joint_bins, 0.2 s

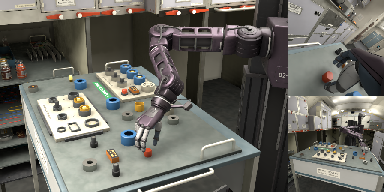R joints 70 95 -88 114 36 -52 77, 425 -471 851, 13 -9 -99, 83 -54 16, 48, tips 13 9 104, 20 69 106, 6 69 105, -9 34 55, -18 33 50. Torso joints 585. Base. Camera 1361 -347 1438, -90 -13 -41, -15 99 0

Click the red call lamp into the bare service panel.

126 127 126 127 125 130 131 144 128 130 128 128 125 128 128 126 128 128 128 128 128 128 128 128 128 128 128
